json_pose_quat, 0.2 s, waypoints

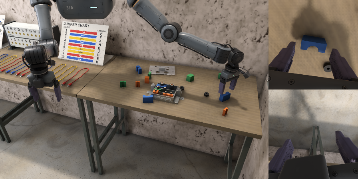R 565 -80 212, 0 0 -100, 0 -100 0, 94. L 265 809 69, 0 0 -100, 51 -86 0, 75. Base. Camera 1354 363 775, -84 -6 -55, -6 100 -3
{"right": {"position": [0.565, -0.080, 0.212], "rotation": [0.000, -1.000, 0.000, 0.000], "gripper": 0.094}, "left": {"position": [0.265, 0.809, 0.069], "rotation": [0.001, 0.964, 0.266, -0.001], "gripper": 0.075}, "base": [0.000, 0.000, 0.000]}

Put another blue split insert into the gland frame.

{"left": {"position": [0.266, 0.809, 0.050], "rotation": [0.000, 0.964, 0.265, -0.002]}}
